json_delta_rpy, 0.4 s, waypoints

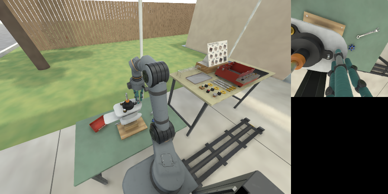R 541 -74 322, 0 0 -100, 87 -50 0, 28. Base. Camera 15 131 863, 66 -34 -67, -45 -89 0

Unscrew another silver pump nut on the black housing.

{"arm": {"position": {"x": 40.0, "y": 44.4, "z": 29.4}, "rotation": {"roll": 0.0, "pitch": -0.3, "yaw": 3.8}, "grip": 0.15}, "base": {"forward": 0.1, "left": 0.1, "turn_left": 0.0}}
